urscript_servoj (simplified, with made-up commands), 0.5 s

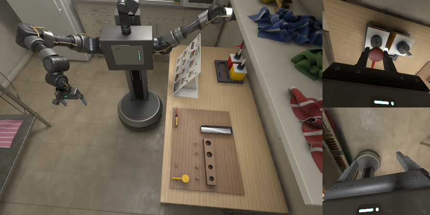R joints 136 33 -128 103 -73 35 152, 511 -299 154, 0 0 -100, 0 -100 0, 110. L joints 1 130 -77 51 -49 75 -46, 59 856 223, 0 0 -100, 99 -11 0, 38. Torso joints 613. Base. Camera 1070 183 949, -54 4 -84, 4 100 2
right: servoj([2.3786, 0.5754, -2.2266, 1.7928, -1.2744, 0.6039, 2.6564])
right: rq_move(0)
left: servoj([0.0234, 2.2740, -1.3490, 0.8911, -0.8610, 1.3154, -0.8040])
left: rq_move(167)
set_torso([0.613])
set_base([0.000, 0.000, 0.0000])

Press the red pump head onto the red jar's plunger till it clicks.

left: servoj([0.0481, 2.2676, -1.3341, 0.9192, -0.8727, 1.2701, -0.7992])
left: rq_move(187)
